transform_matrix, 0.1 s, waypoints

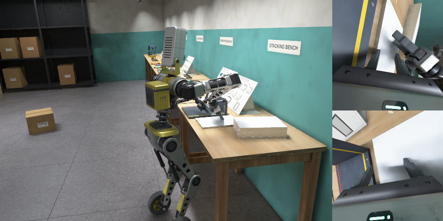R 456 -12 47, 60 13 -79, -29 -89 -36, 85. L 417 67 58, 20 -85 -50, -18 -53 83, 41. Base. Camera -758 -1537 700, 42 86 -30, 89 -45 -4
right matrix: 0.750 -0.290 0.595 0.456 -0.446 -0.885 0.131 -0.012 0.489 -0.364 -0.793 0.047; gripper: 0.085
left matrix: 0.964 -0.177 0.198 0.417 0.076 -0.529 -0.845 0.067 0.254 0.830 -0.497 0.058; gripper: 0.041
base: 0.000 0.000 0.000

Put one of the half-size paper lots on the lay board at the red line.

right matrix: 0.755 -0.285 0.590 0.457 -0.464 -0.869 0.175 -0.010 0.463 -0.406 -0.788 0.032; gripper: 0.079
left matrix: 0.967 -0.171 0.186 0.425 0.069 -0.531 -0.844 0.039 0.244 0.830 -0.502 0.041; gripper: 0.034
